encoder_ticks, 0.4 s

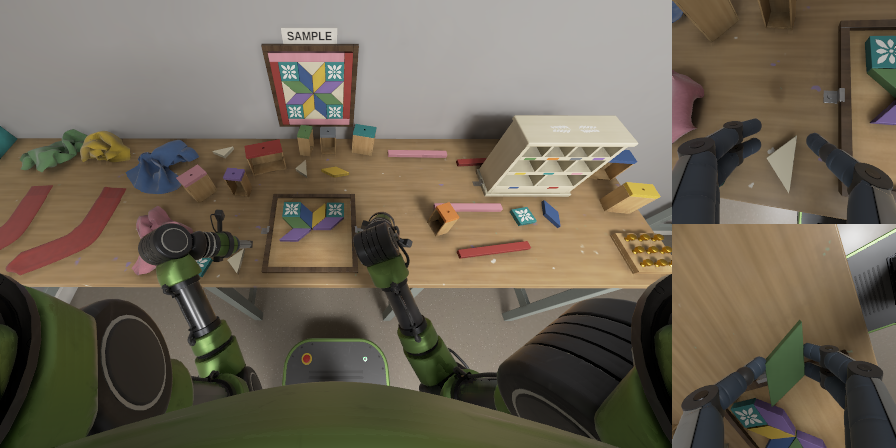R joints -30 -10 133 -35 -85 -137, 426 -110 68, 17 -2 -98, -92 36 -17, 37, tips 0 -27 145, 12 27 147, -12 27 147. L joints 27 -12 135 43 -110 72, 425 302 74, 47 13 -87, 1 -99 -14, 48, tips 0 33 145, 12 -32 147, -12 -32 146. Torso joints 598. Base. Head 0 60. Camera 98 0 747, 50 0 -87, 0 -100 0
1707,1929,3560,1650,1077,489,37,0,-27,145,12,27,147,-12,27,147,2355,1914,3581,2540,794,2862,48,0,33,145,12,-32,147,-12,-32,146,598,0,0,2048,2048,2730

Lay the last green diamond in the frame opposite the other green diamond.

1592,2042,3411,1669,1158,430,22,0,-17,143,12,18,145,-12,18,145,2484,2000,3508,2575,799,3270,48,0,34,145,12,-33,147,-12,-32,146,598,0,0,2048,2050,2730
